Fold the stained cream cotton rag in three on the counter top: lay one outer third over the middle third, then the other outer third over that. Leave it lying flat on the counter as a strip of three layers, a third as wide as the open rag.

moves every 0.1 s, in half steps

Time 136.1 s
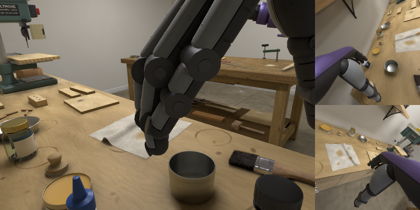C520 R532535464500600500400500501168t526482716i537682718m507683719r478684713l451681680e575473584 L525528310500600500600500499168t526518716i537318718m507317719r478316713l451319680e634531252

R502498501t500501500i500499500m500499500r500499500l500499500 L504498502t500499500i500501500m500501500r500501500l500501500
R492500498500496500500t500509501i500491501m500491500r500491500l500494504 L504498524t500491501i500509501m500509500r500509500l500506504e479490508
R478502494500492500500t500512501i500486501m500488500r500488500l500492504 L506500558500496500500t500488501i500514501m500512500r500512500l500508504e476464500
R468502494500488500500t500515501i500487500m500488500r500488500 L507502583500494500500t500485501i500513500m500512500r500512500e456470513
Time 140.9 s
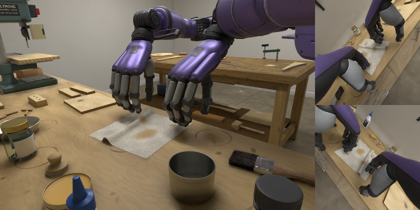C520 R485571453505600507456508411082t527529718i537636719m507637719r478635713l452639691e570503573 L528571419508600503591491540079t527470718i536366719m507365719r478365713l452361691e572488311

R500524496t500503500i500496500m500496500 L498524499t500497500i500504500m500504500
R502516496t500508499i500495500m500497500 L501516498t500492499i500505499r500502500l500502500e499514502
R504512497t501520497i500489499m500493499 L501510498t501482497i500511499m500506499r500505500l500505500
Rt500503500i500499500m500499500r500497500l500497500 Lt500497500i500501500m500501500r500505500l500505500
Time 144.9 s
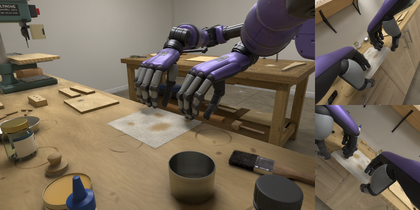C520 R502574463482596477444470422061t526539718i537625720m507626719r478626713l452630691e593517611 L536575431471595494593530523061t526462718i537375720m507375719r478374713l452370691e566482330

R505518509467500522500t500499500r500501500 L509516500489498537500e484466590
R505526504468500520500 L507520494488498534500
R501522503468500520500e526544506 L509520495487498532500e490500592
R504520502474500517500e539560507 L511518496489498528500e498460612
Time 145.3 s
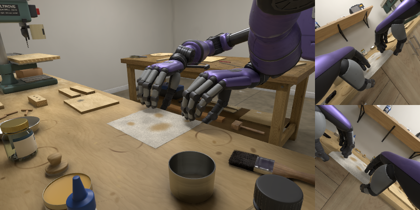C520 R501578463467584456451445432062t526538718i537626720m507626719r478627713l452630691e605531620 L536578429446583488581555521062t526462718i537374720m507374719r478373713l452370691e563478350

R504514502478500514500 L505512498492498523500e509432621
R504518497481500513500 L504512495491498518500e519430628
R498518495483500512500t500501500i500499500r500498500l500498500 L501512487490496517500t500497500i499503500r500503500l500502500e523444624
R494512490483500512500t501505499i500497499m500499500 L496508485489496515500t501493499i499504499m500501500e527460608
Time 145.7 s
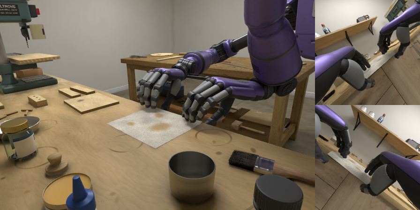C520 R499580462460573444458431441061t526539717i537625720m507626719r478626713l452629691e614544621 L535581428432573487570569518060t526461718i537376720m507374719r478375713l451371691e566465379

R495506491488502507500t500505500i500494500m500496500r500495500l500495500 L496498485490494511500t500494500i500505500m500505500r500505500l500505500e523470577
R500498496 L500490491t500497500r500504500e514478535
R504490500t500502500i500496500m500496500r500495500l500495500 L504486497t499498500i500505500m500505500r500505500l500505500e506484505
R506484501t500503500i500497500m500496500r500496500l500496500 L506486501t500501500i500502500m500499500l500504500e504486497
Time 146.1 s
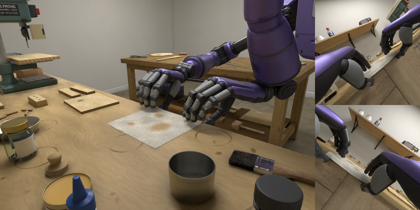C520 R498579462458569442459428444051t526544717i537619719m507621719r478620713l452624691e616548620 L534579426430569483567572517049t526456717i537381720m507379719r478380713l451376691e570460390

R509490500t500503500i500495500m500496500r500495500l500495500 L508488502t500497500i500503500m500501500r500505500l500506500e504490497
R506486501m500496500 L505486503t500499500i500503500m500503500r500502500l500503500
R506486501t500503500i500495500m500496500r500495500l500495500 L504486500t500496500i500506500m500505500r500505500l501504500
R506482501t500503500m500496500 L505486498t500496500m500505500r500503500
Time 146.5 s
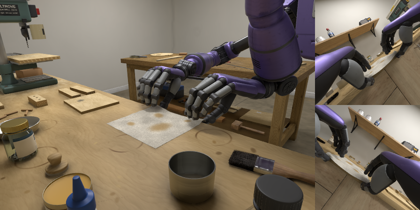C520 R499577462458570442459428444042t527547717i537614719m507616719r478615713l452618691e616548621 L535577426431570482568571517043t526453717i537386720m507383719r478385713l452381691e571457390

R507484499t500504500i500495500m500496500r500495500l500495500 L506486501t500496500i500505500m500505500r500505500l500505500
R507486499t500504500i500497500m500496500 L506488501t500496500m500505500e502492496
R507490499t500504500i500496500m500496500r500496500l500496500 L506490501499500502500t500496500i500505500m500505500r500505500l500505500e502492501
R507490499t500504500i500497500m500496500l500497500 L506490501t500496500m500505500e501494498
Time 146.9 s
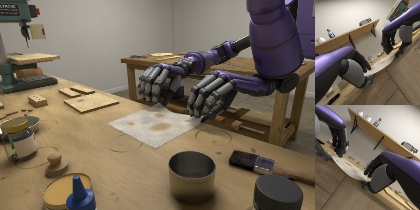C520 R499574463458570442459428444032t527552717i537609720m507610719r478610713l452613691e616546621 L536574426430570482568572517032t527448717i537391720m507389719r478390713l452387691e572455390

R507492499t500504500i500495500m500496500r500496500l500496500 L506492501t500496500i500505500m500505500r500505500l500504500e500496496
R505492498t499504500m500496500l500497500 L504492500t500496500m500505500r500503500l500503500e502496496
R505494498t499504500i500495500m500496500r500495500l500495500 L504494500t499496500i500504500m500505500r500504500l500504500
Rt500504500i500497500m499496500 Lt499496500m500504500l500503500
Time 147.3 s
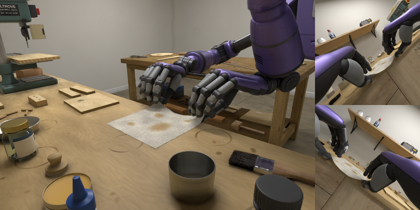C520 R499573463458570442459428444022t526557717i537603720m507605719r478605713l452608691e616546622 L536573426430569482567572517021t526443718i537396720m507395719r478395713l452392691e572453390

R505496498t500504500i500496500m499496500r500495500l500495500 L504498500t500496500i500504500m500505500r500504500l500505500
R507498499t500504500m500496500l500497500 Lt500496500
Rt500504500i500495500m500495500r500495500l500496500 L507500499t500496500i500505500m500505500r500505500l500505500
Rt500504500m500496500r500497500 L505500498501500498500t500496500l500503500
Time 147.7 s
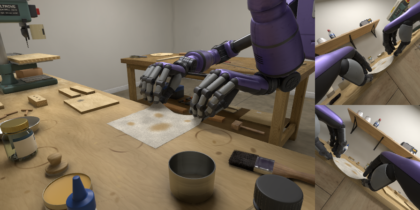C520 R500573464458570442459428444011t526562717i537599720m507600719r478599713l452603691e617546622 L537573426431570482568572517011t526438718i537401720m507401719r478400713l452397691e572454390

R504500497504500497500t500504500i500494500m500495500r500495500l500495500 L503498499502500496500t500496500i500507499m500505500r500505500l500505500e489504466
Rt500504500i500494500m500495500r500495500l500495500 L503500499503500495500t500496500i500507499m500505500r500505500l500505500e486508458
R504496495504498497500t500504500i500494499m500495500r500494500l500495500 L504500497501500494500t500496500i500506500m500505500r500505500l500505500e488506459
R504496495506500496500t500504500i500493499m500495500r500494500l500495500 L501496498503500495500t500496500i500504500m500505500r500505500l500505500e487502452
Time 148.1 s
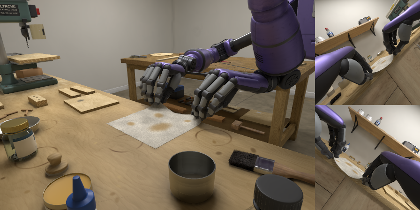C520 R499573464459572444458431442000t527567718i537592719m507594719r478593713l452597691e615543623 L537573426434573482571569518000t527433718i537408720m507407719r478406713l451403691e570455385

R499490493512500493500t500504500i500495500m500495500r500494500l500495500 L497492496504500486500t500496500i500505500m500505500r500505500l500505500e489494429
R496488485520500485500t500505500m500495500l500495500 L490490489507500477500t500495500m500505500r500505500l500504500e492474390
R490480484526500481500t500507499m500496500 L485484484510502469500t500494500e501458366
R492476483530498479500t500504499i500496499m500499500 L488478488511502468500t500495499e507462359
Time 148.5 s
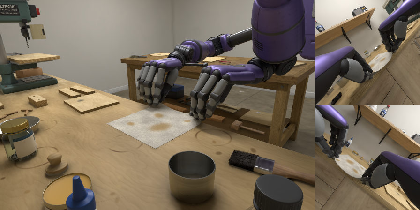C520 R498572462469584456450446432000t526567719i537591721m507588719r478588713l451592691e606533620 L535572424449585485582553521000t526432719i537409721m507412720r478412713l451408691e569450366

R493470488529500481500t500509497i499493497m500499499 L491474491512502466500t500492498i499506498m500502499e513474360
R493472486529500481500t501513496i499491497m500498499 L488474492512502466500t501488496i499509497e514492354
R493480488527500484500t501515496i499490497 L486478491512502470500t501485495i499510496m500503498e512514366
R496486489515500492500 L490486493508502484500e506518417
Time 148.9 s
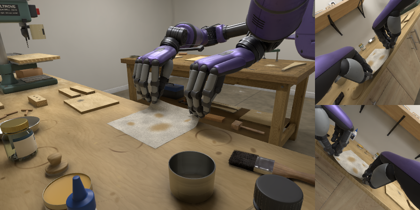C520 R496568460482595474444469423000t526569718i537591721m507588719r478588713l452592691e592515611 L534568422471595491592531524000t526431718i537409720m507413719r478412713l451408691e572446339

L499494497i499510497
R505496504499500502500
hold
Rm501498499 L501500498501500503500
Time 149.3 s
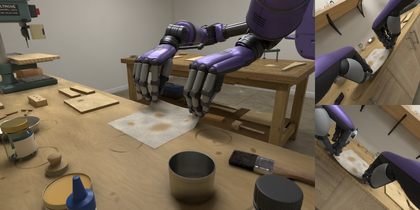C520 R497568461482595475444469423000t526569718i538590721m507588719r478588713l452592691e591514610 L534568422470595492592531524000t526432718i537410721m507414719r478412713l451408691e573446335

hold
L504498502
hold
R504496497 L504498500
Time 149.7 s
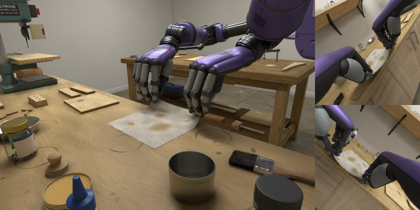C520 R497568461482595475444469423000t526569718i538590721m507588719r478588713l452591691e591514610 L534568422470595492592531524000t526432718i537410721m507414719r478412713l451408691e573446335

L504498500
hold
hold
L503498499
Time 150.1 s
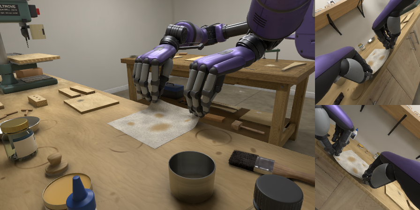C520 R497568461482595475444469423000t526569718i538590721m507588719r478588713l452591691e591514610 L534568422470595492592531523000t526432718i537410721m507414719r478412713l451408691e573446335

hold
hold
hold
hold
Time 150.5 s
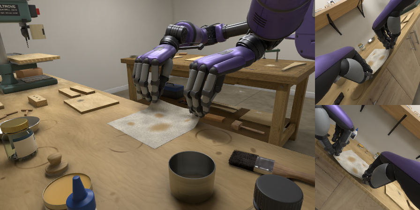C520 R497568461482595475444469423000t526569718i538590721m507588719r478588713l452592691e591514610 L534568422470595492592531523000t526432718i537410721m507414719r478412713l451408691e573446335

hold
hold
hold
hold
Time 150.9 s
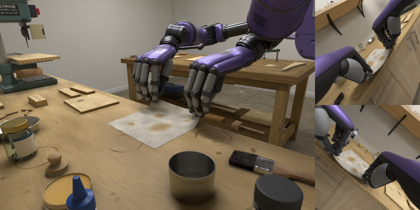C520 R497568461482595475444469423000t526569718i538590721m507588719r478588713l452592691e591514610 L534568422470595492592531523000t526432718i537410721m507414719r478412713l451408691e573446335

hold
hold
hold
hold
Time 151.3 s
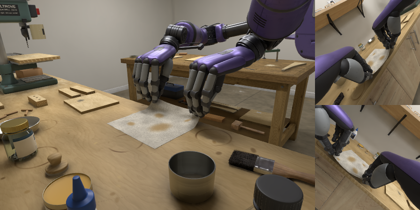C520 R497568461482595475444469423000t526569718i538590721m507588719r478588713l452591691e591514610 L534568422470595492592531523000t526432718i537410721m507414719r478412713l451408691e573446335

hold
hold
hold
hold
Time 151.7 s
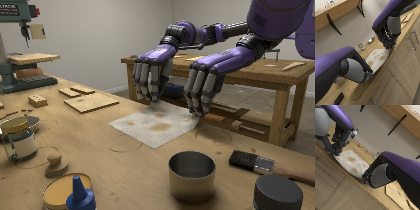C520 R497568461482595475444469423000t526569718i538590721m507588719r478588713l452592691e591514610 L534568422470595492592531523000t526432718i537410721m507414719r478412713l451408691e573446335

hold
hold
hold
hold
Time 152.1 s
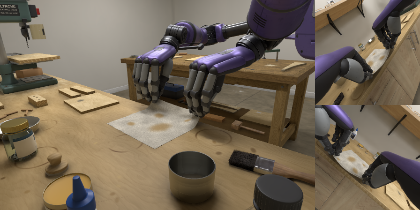C520 R497568461482595475444469423000t526569718i538590721m507588719r478588713l452591691e591514610 L534568422470595492592531523000t526432718i537410721m507414719r478412713l451408691e573446335

hold
hold
hold
hold
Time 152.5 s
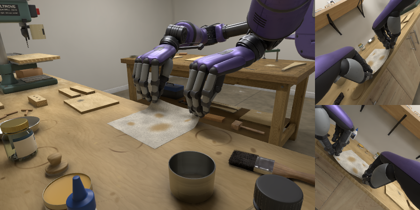C520 R497568461482595475444469423000t526569718i538590721m507588719r478588713l452591691e591514610 L534568422470595492592531523000t526432718i537410721m507414719r478412713l451408691e573446335

R492494489511500490500 L491494491505500485500
R481488480521500479500 L477488483508500468500
R471482467525498474500 L465484470511502463500
R472486465525498474500 L464486468513502464500e530510404
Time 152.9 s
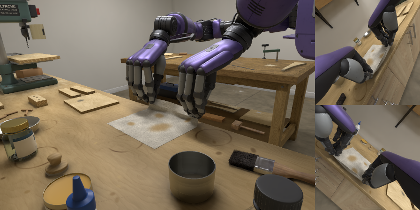C520 R493567457499599489442490419000t526569718i538590721m507588719r478588713l452591691e582506598 L530567418492600496597508524000t526432718i537410720m507414719r478412713l451408691e577445322

R468488465524502478500e434454374 L463486471514500467500
R464492463525502481500 L460490468513500468500
R461500460524502482500 L457500460511500472500
R461506457520502485500 L455508459510500474500
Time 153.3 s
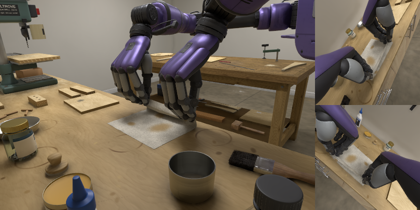C520 R486566450519598506443516419000t526569718i538590721m507588719r478588713l452591691e569496570 L523567411519598503595481524000t526432718i537410720m507414719r478412713l451408691e582448307

R463512461519504489500 L459508465511500476500
R466512464518504491500 L463510467509500480500
R471514468517502492500 L469514468507498486500e488538497
R475516473515502496500 L473516472504498486500e487532505
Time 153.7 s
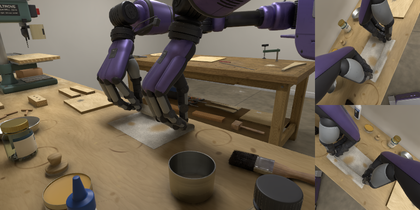C520 R479569443532593518446533422000t526569718i538590721m507588719r478588713l452591691e564493539 L516569405537593509590462522000t526432718i537410720m507414719r478412713l451408691e582456301

R481514480512502499500 L478512481502500490500
R489510486508502502500 L484510486503500495500
R497506492505502504500 L494506490
hold
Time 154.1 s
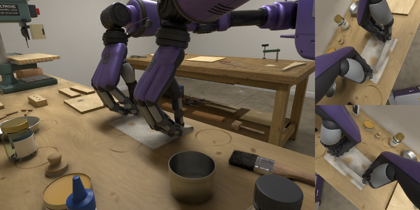C520 R476571440535591522446538425000t526569718i538590721m507588719r478588713l452591691e565492522 L512572401542590511588457521000t526432718i537410720m507414719r478412713l451408691e581460300

L504496502498498504500
hold
hold
R504498500500500500500
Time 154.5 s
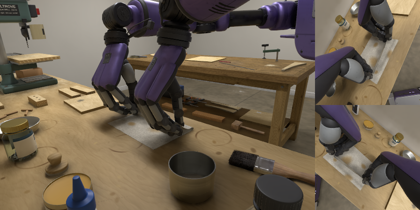C520 R476571440533592522446537425000t526569718i538590721m507588719r478588713l452591691e565492524 L512571402541591511588458522000t526432718i537410720m507414719r478412713l451408691e581459300

hold
L503498499
hold
hold
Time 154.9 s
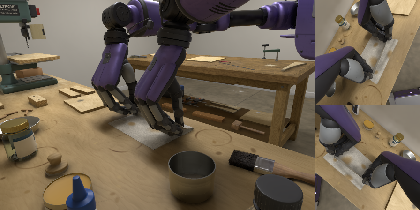C520 R476571440533592522446538425000t526569718i538590721m507588719r478588713l452591691e565492524 L512571402541591511588458522000t526432718i537410720m507414719r478412713l451408691e581459300

hold
Rt501511496i499494498m500500499r500502500l500502500 Lt501488496i499506497m500499499r500498500l500498500
Rt501502498i499502499m500507500r500509500l500509500 L502498501t501497498i500493501m500492500r499491500l500492500
Rt501494499i499510500m500514500r500511499l500511500 Lt500505499i500490500m500485501r500489499l500491500
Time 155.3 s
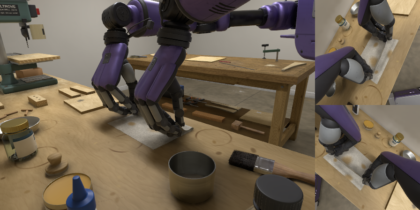C520 R476571440533592522446538425000t525566718i537590720m507592719r478593713l452597691e565492524 L512571402541591511588458522000t525433718i536410720m507409718r478406713l452403691e581459300

Rt501493500i500514500m500514501r500512500l500509500 Lt501506499i500485500m500486501r500488500l501490500
Rt501493500i500509497r500508500l500508500 Lt501508500i500488498r500492500l500491500
Rt500497500i500506499 Lt500504500i500494499m500497500l500494500
Lt500501500
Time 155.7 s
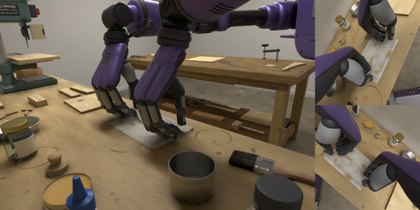C520 R476571440533592522446538425016t526561717i537602719m507603720r478603713l452607691e565492524 L512572402541591510588458522017t526440717i537396719m507397719r478396713l452393691e581459301

Rt500499500i500503501m500501500r500502500l500502500 L503498499t500501500i500499500m500498500r500498500l500498500
R503496499496500503500t500498500i500503500m500502499r500503500l500503500 L499498497499500502500t500502500i500498500m500497500r500497500l500498500
R499496497496500505500i500501500m500501500r500502500l500502500 L496496494499500506500l500498500
R496494494493500506500t500496500i500504500m500504500r500504500l500504500 L495492491498500510500t500504500i500496500m500496500r500496500l500496500
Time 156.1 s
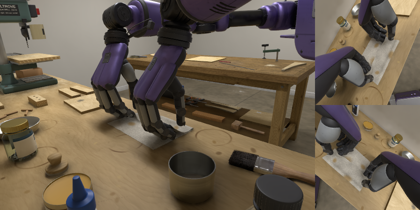C520 R475571439531593520445535424020t526559717i537605719m507605719r478606713l452610691e565492525 L511571401538592510589461522021t526441717i537395719m507394719r478393713l452390691e582459300

R494490490489500508500t500498500i500502500m500502500r500502500l500502500 L495490487497500512500t500502500i500498500m500498500r500498500l500498500
R490484489486500511500t500495500i500505500m500505500r500505500l500505500 L493486486497500516500t500505500i500496500m500496500r500496500l500495500
R489480490481500511500t500498500i500501500m500502500r500501500l500501500 L493482488495500520500t500502500i500498500m500498500r500498500l500498500
R494472495478502514500t500494500i500505500m500505500r500505500l500505500e498518541 L494472489493500523500t500505500i500495500m500495500r500495500l500495500
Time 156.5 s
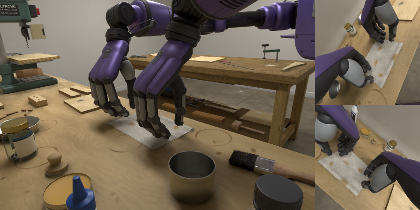C520 R471568436523597510443522421029t526555717i537609719m507609719r478610713l452614691e564494533 L508568397525597507594474523029t526446717i537391719m507390719r478389713l452386691e584456297

R498462499474502517500t500498500i500502500m500501500r500502500l500501500 L502460492492500527500t500502500i500498500m500498500r500498500l500498500e506474507
R507460499478494514500t500491500i500510500m500509500r500509500l500509500 L517456492492500521500t500510500i500491500m500491500r500491500l500491500
R517468492488484507500t500484500i500516500m500516500r500516500l500516500 L534460489496498509500t500510500i500491500m500491500r500491500l500491500
R522480482494478504500t500478500i500522500m500519500r500516500l500521500 L544466481497496501500t500508500
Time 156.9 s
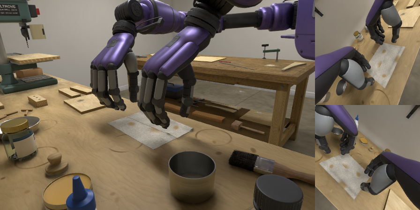C520 R472562435513599499446507416049t526545717i537620719m507619719r478620713l452624691e565495548 L510560396510599504596489525046t526454717i537382719m507382719r478381713l452377691e589449293

R524484476499474502500m500516500r500516500l500516500 L551466476498498499500
R530482479498472504500 L563460479497498501500e521486479
R533480476497470505500 L571458476497496501500e522482482
R534486474497468505500 L577464472497496501500e524488478
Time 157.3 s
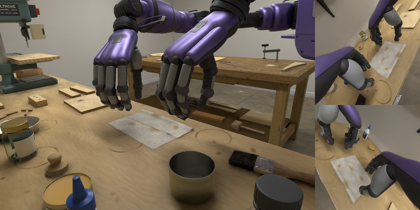C520 R478558429509600500469503405080t526529717i537635719m507635719r478636713l452640691e565496545 L525551390505600504596494528052t526457717i537379719m507379719r478378713l452375691e597444286

R533496471499466506500 L579470469496498500500e526488477
R536506471497466505500 L582476468496498498500e525492479
R538508471497468505500 L583478469496496498500e524494478
R536510475497472505500 L581482469495496497500e520496481
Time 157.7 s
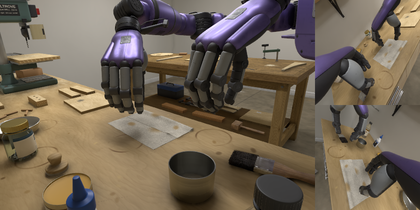C520 R485559422503600500495500400080t526529717i537635719m507635719r478636713l452640691e564498540 L542546383500600503595499531052t526457717i537379719m507379719r478378713l452375691e607441277

R534514474498474504500 L578490470495498497500e518498484
R531518477498476504500 L570496473495498496500
R527516480498478504500 L562498476495498496500
R519512487499486502500 L544498486
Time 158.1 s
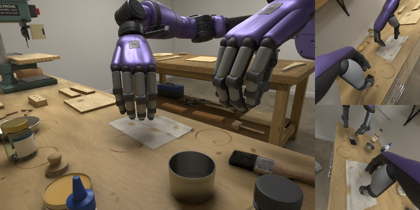C520 R491563417500600499514499401080t526529717i537635719m507635719r478636713l452640691e565502535 L555545377497600501595502532052t526457717i537379719m507379719r478378713l452375691e614440271

R509504495
hold
L501502503498500495500
hold
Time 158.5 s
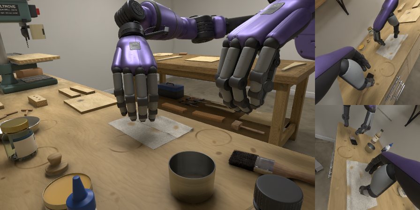C520 R491564417500600499514499401080t526529717i537635719m507635719r478636713l452640691e565503534 L556545377500600500595500532052t526457717i537379719m507379719r478378713l452375691e614440271

L504498500
R505512498502500501500
R509532495
R510544494e502522468
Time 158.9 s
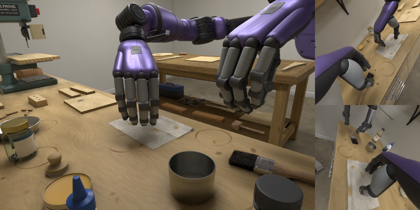C520 R491569416500600500514500401080t526529717i537635719m507635719r478636713l452640691e565504534 L556545377500600500595500532052t526457717i537379719m507379719r478378713l452375691e614440271

R506540496
R502528501500502500500
R504520502
R504510502499518502500
